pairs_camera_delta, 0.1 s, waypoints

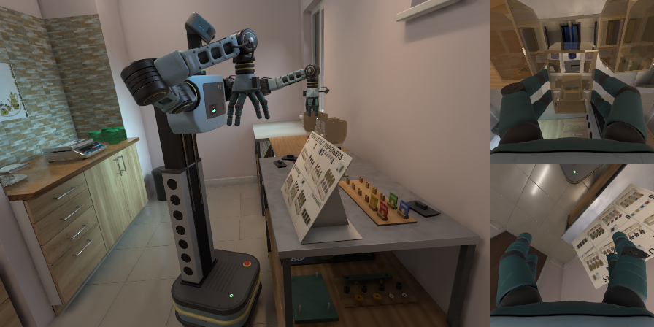R 12 -145 823, 9 95 30, 73 -27 63, 112, tips 19 -66 131, 19 66 131, -19 66 131, -19 -66 131. L 371 -281 1430, 6 95 29, -8 29 -95, 52, tips 19 33 130, 19 -35 131, -19 -35 131, -19 33 131. Base. Camera 494, -9 -95 -30

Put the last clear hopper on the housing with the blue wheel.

R: position x=-1 y=+0 z=+0 rotation rx=+0.0 ry=-0.2 rz=+0.0 thumb thumb_x=+0 thumb_y=+0 thumb_z=+0 index index_x=+0 index_y=+0 index_z=+0 middle middle_x=+0 middle_y=+0 middle_z=+0 ring ring_x=+0 ring_y=+0 ring_z=+0 | L: position x=+37 y=+3 z=-2 rotation rx=+0.2 ry=-3.7 rz=-2.0 grip=-15 thumb thumb_x=+0 thumb_y=-21 thumb_z=-5 index index_x=+0 index_y=+32 index_z=-10 middle middle_x=+0 middle_y=+33 middle_z=-10 ring ring_x=+0 ring_y=-32 ring_z=-10 | base forward=+0 left=+0 turn_left=+0.0
